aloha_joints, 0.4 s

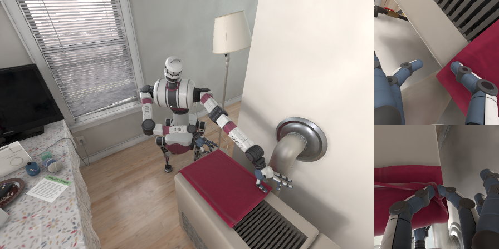R joints 99 -12 79 93 31 53 148, 480 322 672, 27 66 -70, -90 43 5, 0, tips 0 -10 144, 23 76 146, 0 6 148, -23 76 146. L joints 131 16 -51 38 39 -39 47, 812 678 765, 29 50 -82, -1 -85 -52, 46, tips 0 33 145, 23 -99 133, 0 -31 147, -23 -102 129. Torso joints 38. Camera 1455 346 1615, -80 -16 -57, -18 98 -3
[2.281, 0.282, -0.894, 0.663, 0.676, -0.680, 0.819, 0.37, 0.000, 0.033, 0.145, 0.023, -0.099, 0.133, 0.000, -0.031, 0.147, -0.023, -0.102, 0.129, 1.730, -0.210, 1.375, 1.620, 0.534, 0.933, 2.586, 0.00, 0.000, -0.010, 0.144, 0.023, 0.076, 0.146, 0.000, 0.006, 0.148, -0.023, 0.076, 0.146, 0.038]

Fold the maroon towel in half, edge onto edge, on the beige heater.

[2.390, 0.187, -0.846, 0.903, 0.779, -0.508, 0.756, 0.66, 0.000, 0.055, 0.145, 0.023, -0.103, 0.129, 0.000, -0.053, 0.147, -0.023, -0.102, 0.129, 1.731, -0.211, 1.375, 1.621, 0.535, 0.935, 2.585, 0.00, 0.000, 0.002, 0.139, 0.023, 0.077, 0.146, 0.000, -0.019, 0.134, -0.023, 0.076, 0.145, 0.038]
